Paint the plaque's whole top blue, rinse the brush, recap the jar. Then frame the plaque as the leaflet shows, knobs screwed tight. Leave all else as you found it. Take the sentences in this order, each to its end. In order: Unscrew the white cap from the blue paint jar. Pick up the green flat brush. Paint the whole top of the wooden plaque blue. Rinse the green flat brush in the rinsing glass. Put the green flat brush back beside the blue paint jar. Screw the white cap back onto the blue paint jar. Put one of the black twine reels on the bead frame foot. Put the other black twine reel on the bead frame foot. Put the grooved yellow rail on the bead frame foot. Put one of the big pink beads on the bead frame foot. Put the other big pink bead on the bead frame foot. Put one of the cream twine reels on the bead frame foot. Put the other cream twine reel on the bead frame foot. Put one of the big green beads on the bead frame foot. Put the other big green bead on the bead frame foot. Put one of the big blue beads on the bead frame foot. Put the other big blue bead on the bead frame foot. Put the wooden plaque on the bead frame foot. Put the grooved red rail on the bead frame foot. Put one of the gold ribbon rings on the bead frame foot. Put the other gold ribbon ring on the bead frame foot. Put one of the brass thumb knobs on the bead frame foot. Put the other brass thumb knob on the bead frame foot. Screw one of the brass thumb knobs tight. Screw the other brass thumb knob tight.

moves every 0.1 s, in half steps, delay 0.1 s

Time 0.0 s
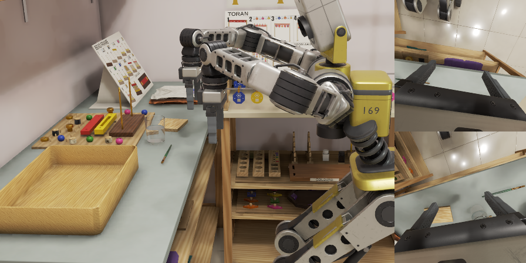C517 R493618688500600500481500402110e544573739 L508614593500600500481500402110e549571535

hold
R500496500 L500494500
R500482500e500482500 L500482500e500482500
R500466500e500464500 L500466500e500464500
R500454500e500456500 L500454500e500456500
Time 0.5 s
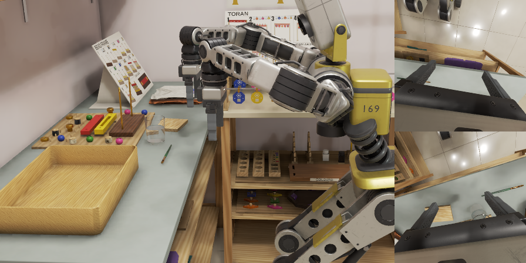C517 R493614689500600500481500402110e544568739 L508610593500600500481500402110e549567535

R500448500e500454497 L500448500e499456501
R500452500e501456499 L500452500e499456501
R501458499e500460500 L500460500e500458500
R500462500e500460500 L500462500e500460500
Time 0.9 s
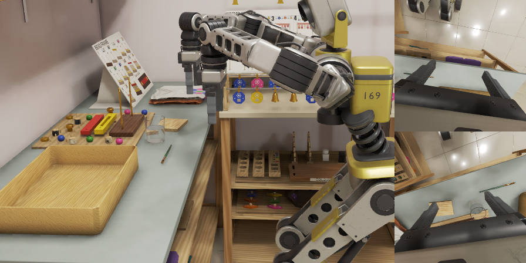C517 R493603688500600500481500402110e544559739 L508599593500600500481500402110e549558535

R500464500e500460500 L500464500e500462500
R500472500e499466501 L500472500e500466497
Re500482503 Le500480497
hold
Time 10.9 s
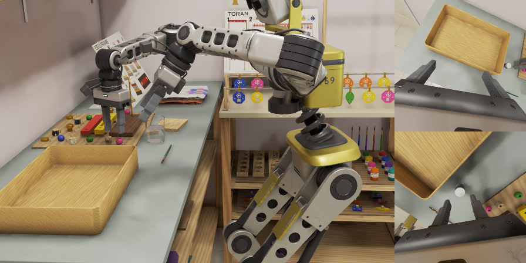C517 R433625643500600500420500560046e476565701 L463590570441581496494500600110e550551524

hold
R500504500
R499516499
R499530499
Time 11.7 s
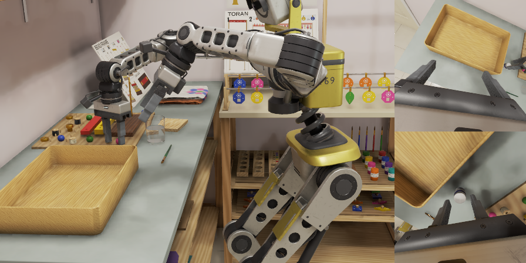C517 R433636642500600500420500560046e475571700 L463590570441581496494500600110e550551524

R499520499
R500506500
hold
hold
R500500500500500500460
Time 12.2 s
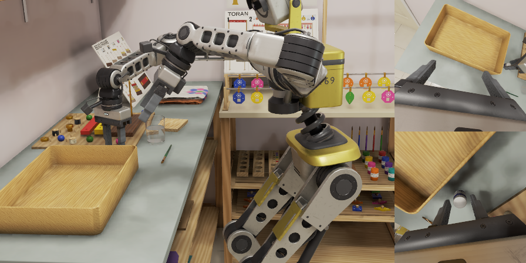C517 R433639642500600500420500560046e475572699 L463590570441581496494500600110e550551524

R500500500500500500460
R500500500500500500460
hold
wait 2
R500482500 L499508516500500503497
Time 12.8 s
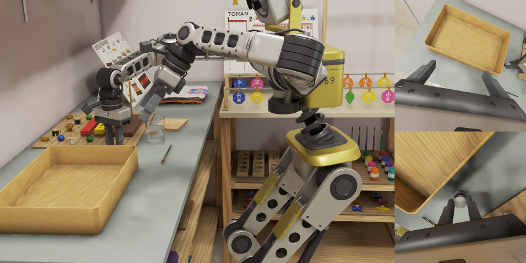C517 R433638642500600500420500560029e475572699 L463590570441581496494500600110e550551524

R501462499e501472499 L495520534500500506491
R506436503 L495532555499498510500
R511418505 L493542572499496513493
R516414509500506500500 L493546584498498514500
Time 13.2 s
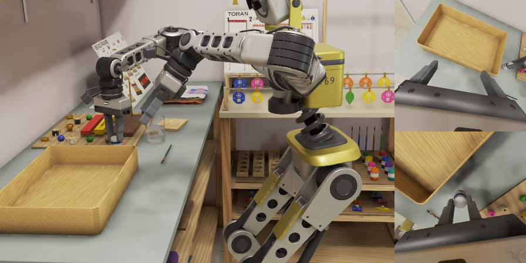C517 R434625642500600500420500560029e476564701 L462597581436576495492500600094e542548528

R520426511500512500500 L492548588499498516493e418476547
R517460505501522499500 L492550588499498516500e409482560
R510494501501530499500 L493550587499498516494e403494571
R507510498500534500500 L490550587499498516500
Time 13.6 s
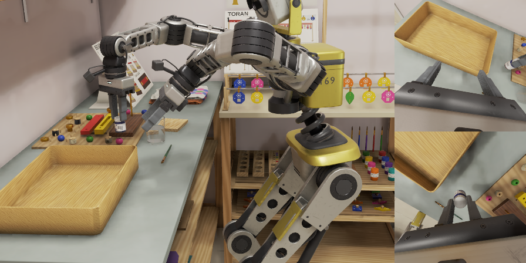C517 R437616644500600501431500572029e477558704 L460608601427568493491501600081e522544541

R506510500500534500500 L492548588499496516493
R506508500499534499500 L492548588500496514500
R507510498499536499500 L492550588500498514493e421538602
R507510498500536500500 L493550587499498516500e433542610
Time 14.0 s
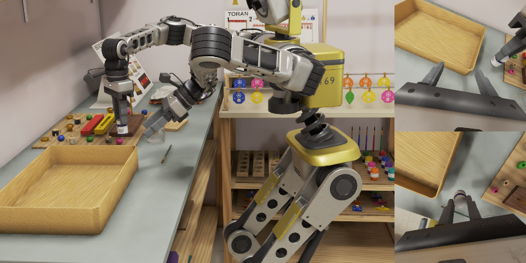C517 R439618643501600500453500588029e477559705 L458619620420560491488500599067e502551562

R507510498500534500500 L493548587498498517494e444550609
R506508500500534500500 L493546584498498514500e458554603
R507508501500534500500 L494544577499498513497e472552594
R508508500500534500500 L496534560499498510500
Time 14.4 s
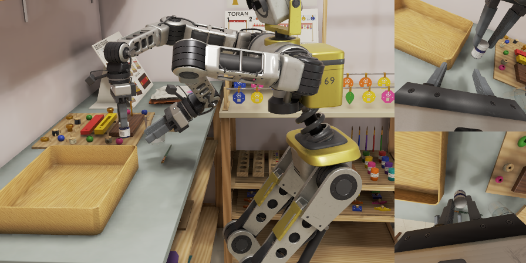C517 R440620643500600500478500598029e477558705 L457630639414550488486500599058e492563586

R507508498500534500500 L497522541499500507500
R507508498500534500500 L498512520
R507510498500534500500 L500504506
R506510500500536500500
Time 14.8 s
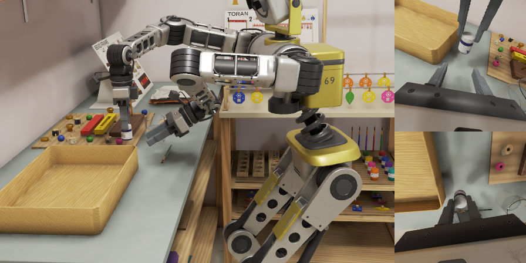C517 R442622643500600500505500600029e477558706 L457633645413547488486500599058e491567593

R506510500500536500500
R507508498500534500500
R508508500500534500500
R508508500500534500500
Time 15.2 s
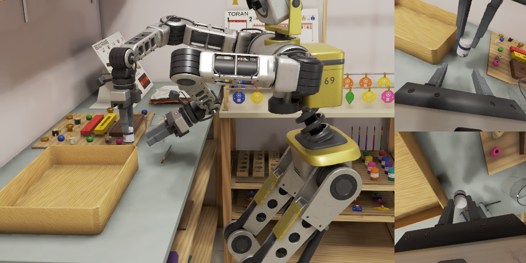C517 R443624643500600500531500595029e477558706 L457633645413547488486500599058e491567592

R506508500500530500500
R504506498500522500500
R503504500500516500500
hold
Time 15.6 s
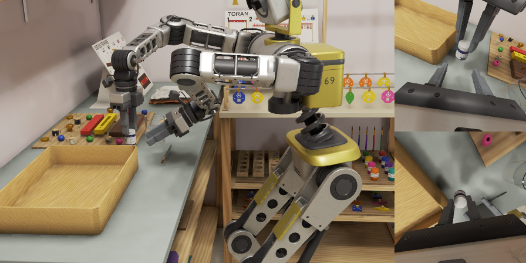C517 R444626643500600500549500587029e477558706 L457633645413547488486500599058e491567592

R500500500500502500500
hold
hold
L483500498
L467500494
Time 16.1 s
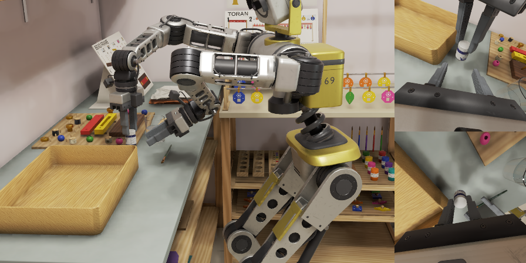C517 R444626643500600500549500587029e477558706 L455633644413547488486500599058e491567592

L457500493
L453500495
L456500494
L464500494e501492496
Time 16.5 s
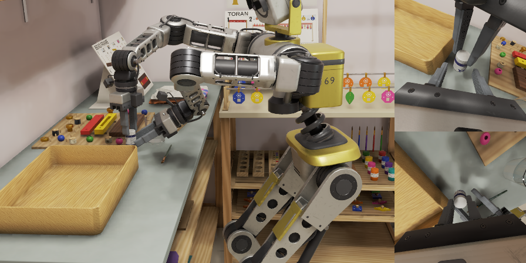C517 R444626643500600500549500587029e477558706 L445633643413547488486500599058e491567590

L480498495
hold
L500500500
L500500500501500501460
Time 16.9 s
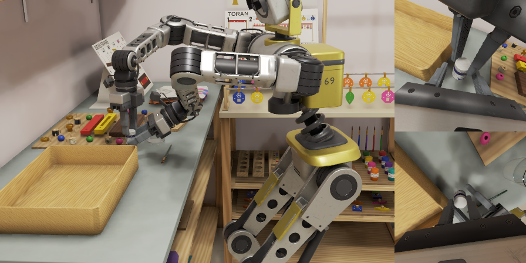C517 R444626643500600500549500587029e477558706 L443632642413547488486500599058e491566589

L500502500501500501460
L500502500500500500460
L501500501499500499490
L501500501500500500490
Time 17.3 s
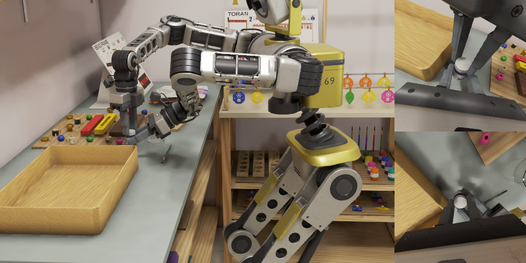C517 R445626643500600500549500587029e477558706 L443633642413547488486500599031e491566589

L500500500500500500490
hold
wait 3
R500500500500460500500
R500498500500418500500
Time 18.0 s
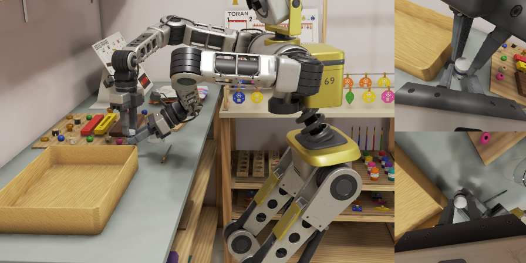C517 R445626643500600500539500592029e477559706 L443632642413547487485500599031e491566590

R500500500500402500500
R500500500500400500500e499504501
R500498500500400500500
R500498500500402500500 L500500500
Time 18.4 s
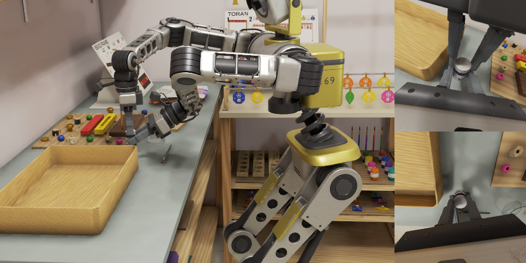C517 R445626643500600500466500594029e477560706 L443632642413547488486500599031e491566590

R499500501500402500500
R499498501500402500500
R500498503501404499500
R500498503501404499500
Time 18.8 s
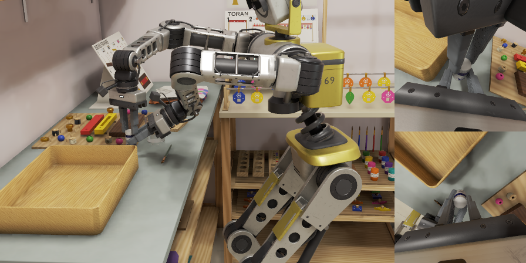C517 R445626643499600500411499545029e476562707 L443633643413548488486500599031e491566590

R499498501501404499500
R499498501501404499500
R499498501501402499500
R497498503501402499500
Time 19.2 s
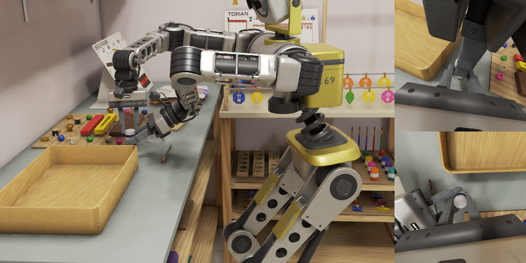C517 R445626642499600500404499473029e476565708 L443633643413548488486500599031e491566589

R497498503501404499500
R497498503501404499500e501500501
R497498503503402500500
R497498503501410501500
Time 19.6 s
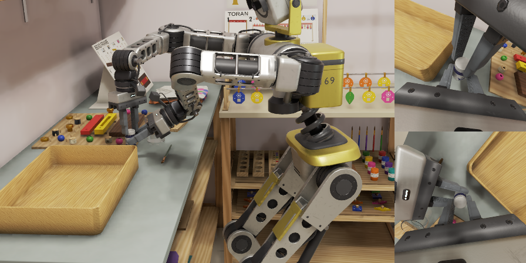C517 R445626642500600499448499415029e476566708 L442633643413548488486500599031e491566589

R497498503501446501500
R497498503503482500517
hold
R500500500
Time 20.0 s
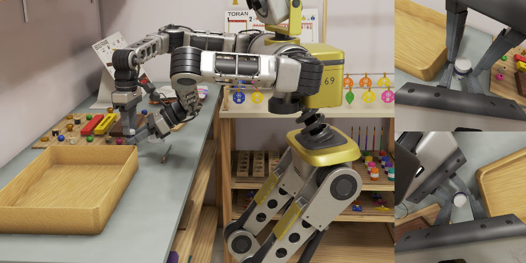C517 R444625643500600500470500404046e476566708 L443633642413547488486500599031e491566589

hold
R500498500500502500500
R500488500500516500500
R500480500500534500500
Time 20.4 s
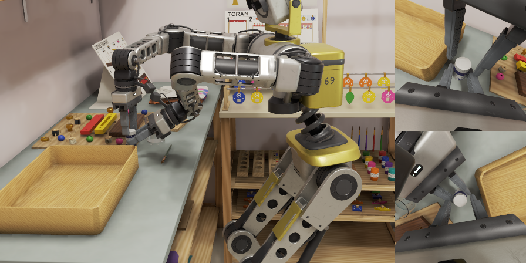C517 R444624643500600500465500406046e476565708 L443633642413547488486500599031e491566589

R500484500500562500500
R500496500500588500500
R500502500500598500500
R500500500500600500500e501490499
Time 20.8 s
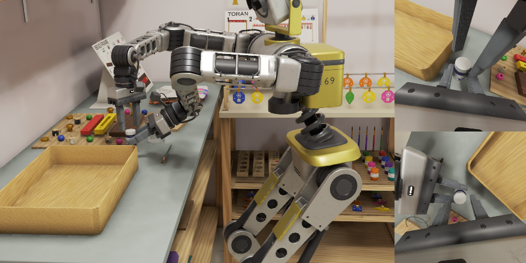C517 R444623643500600500418500442046e476564708 L443633642413547488486500599031e491566590

R500498500500600500500
R500500500500600500500
R500502500500600500500
R500500500499600501500
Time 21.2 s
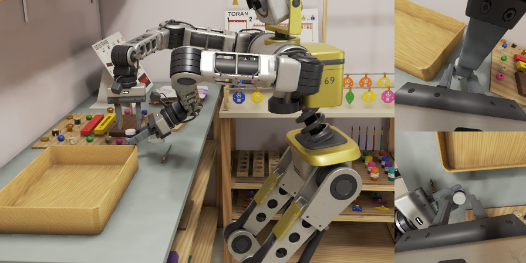C517 R444623643500600500403500525046e476562707 L443633642413547488486500599031e491566590

R501500499499600501500e503486500
R500500500500600500500
R500498500500600500500
R500500500500600500500
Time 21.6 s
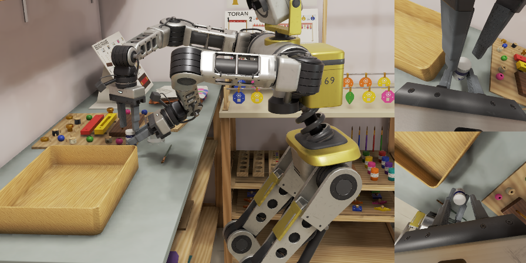C517 R444622643500600500440500580046e477559707 L443633642413547488486500599031e491566590

R500500500500600500500
R500500500500600500500
R500500500500600500500e504484496
R500502500500594500500
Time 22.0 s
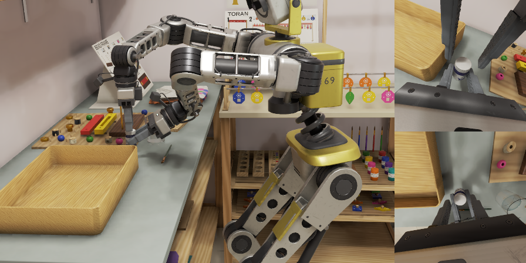C517 R444623643500600500521500598046e477557706 L443633642413547488486500599031e491566590

R500510500500572500500
R500520500500546500500
R500516500500522500500
R500506500
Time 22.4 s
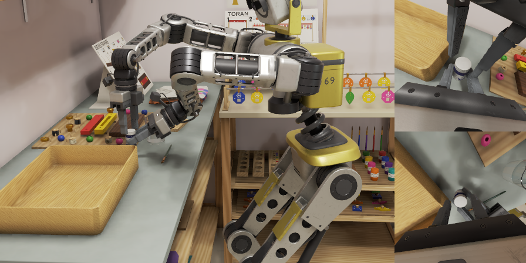C517 R444625643500600500549500587046e477557706 L443633642413547488486500599031e491566590

hold
R500500500500500500460
R500500500500500500460
R500500500500500500463
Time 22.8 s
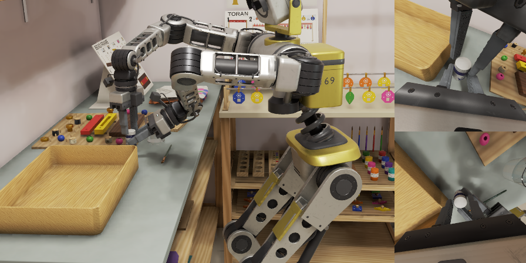C517 R444625643500600500549500587029e477557706 L443633642413547488486500599031e491566589

hold
R500500500500494500500
R500500500500458500500
R500502500500422500500
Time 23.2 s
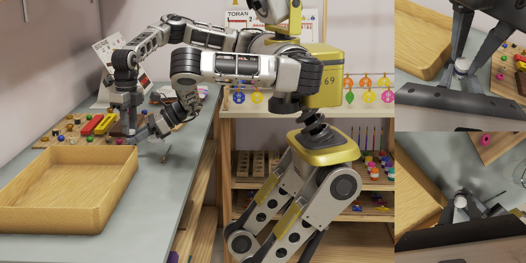C517 R444625643500600500537500593029e477557706 L443633642413547488486500599031e491566589

R500502500500406500500
R500500500500404500500
R500500500500402500500
R501500501500402500500
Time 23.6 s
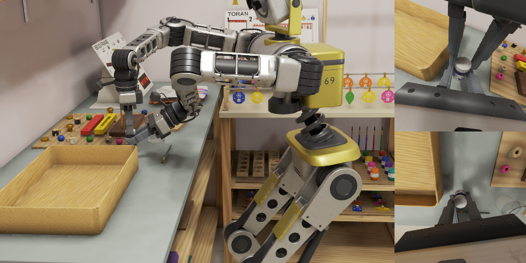C517 R444625643500600500465500594029e477560707 L443633643413547488486500599031e491566590

R501500501500404500500
R501500501501404499500
R499500501501402499500e499506499
R499500501501402499500
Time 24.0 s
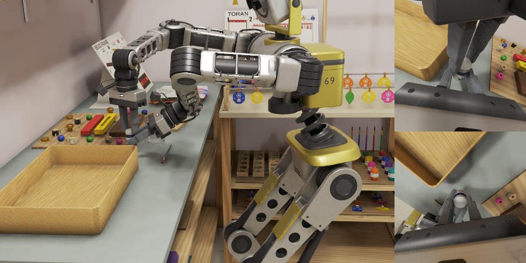C517 R445625642500600500407500537029e476562707 L443633643413547488486500599031e491566590

R500502503500404500500
R500502503500404500500
R497500503503404500500
R497500503503404500500
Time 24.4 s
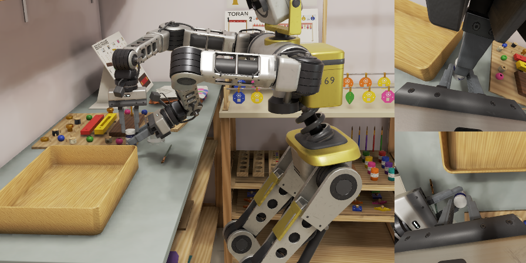C517 R445625642500600500407500464029e476564708 L443633643413548488486500599031e491566590

R497500503501402501500
R497500503501402501500e500500500
R497500503503404500500
R497498503503410500500
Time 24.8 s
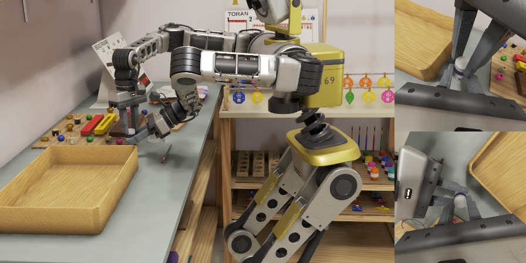C517 R445625643500600500456500410029e476565708 L442633642413547488486500599031e491566589

R497488503500444500500
R497472503
R497464500
R499466499
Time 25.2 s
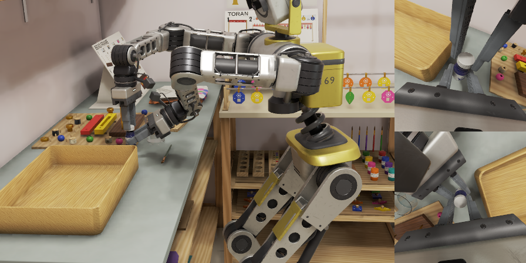C517 R444620643500600500470500404029e476563708 L443633642413547488486500599031e491566590

R500480500
hold
hold
hold
R489502512
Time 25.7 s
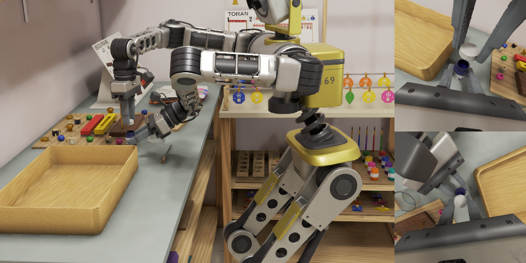C517 R444618643500600500470500405029e476562708 L443633642413547488486500599031e491566590

R477506528
R465522544
R456542552
R456562552
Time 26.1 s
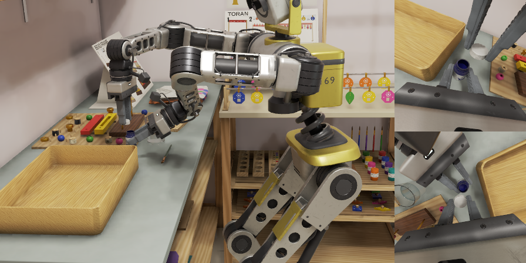C517 R437622652500600500470500405029e476565712 L443633642413547488486500599031e491566590

R462576547501500501500
R467574538
R473564532
R482552522
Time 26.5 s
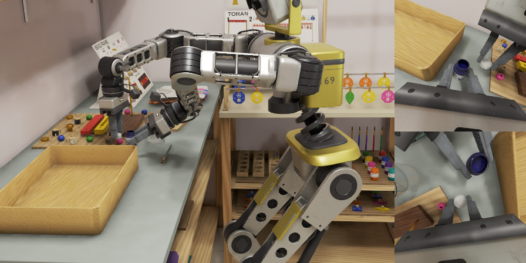C517 R430637660500600500470500405029e476574715 L443633642413547488486500599031e491566590

R492540512
R496532504
R499528501
R499516499
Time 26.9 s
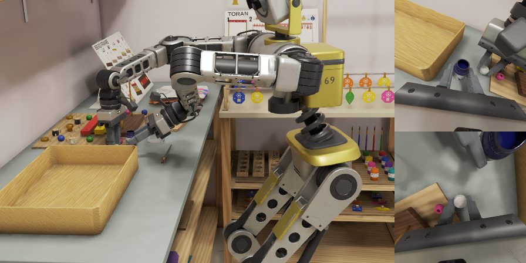C517 R429646662500600500470500404029e476578715 L443633642413547488486500599031e491566590

R501504499500500500517
hold
hold
hold
